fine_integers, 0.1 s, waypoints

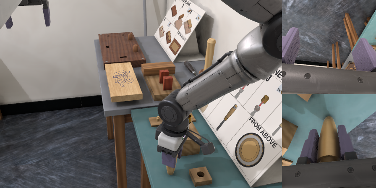R 156 -433 65, 0 0 -100, -77 64 0, 31. L 443 -71 387, 0 0 -100, 0 -100 0, 94. Camera -376 -237 623, 83 -17 -53, -19 -98 0
15588,-43255,6494,-13245,28432,8,3138,44302,-7063,38691,-31413,-6,9,9400

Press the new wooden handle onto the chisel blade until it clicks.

15593,-43263,7455,-13257,28485,35,5,44305,-7071,38696,-31414,-6,8,9400
